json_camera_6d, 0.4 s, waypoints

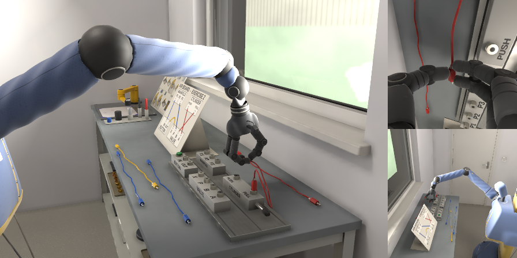R 185 107 1278, 19 90 40, -91 32 -28, 5, tips 0 -16 159, 15 9 160, -15 13 161. Base. Camera 538, -1 -96 -27
{"arm": {"position": [0.185, 0.107, 1.278], "rotation": [0.377, 0.312, -0.872, -0.906, 0.319, -0.278], "gripper": 0.005, "thumb": [0.000, -0.016, 0.159], "index": [0.015, 0.009, 0.160], "middle": [-0.015, 0.013, 0.161]}, "base": [0.000, 0.000, 0.000]}

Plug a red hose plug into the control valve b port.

{"arm": {"position": [0.155, 0.091, 1.241], "rotation": [0.590, 0.026, -0.807, -0.683, 0.548, -0.483], "gripper": 0.000, "thumb": [0.000, -0.006, 0.154], "index": [0.015, 0.003, 0.157], "middle": [-0.015, 0.005, 0.156]}, "base": [0.000, 0.000, 0.000]}
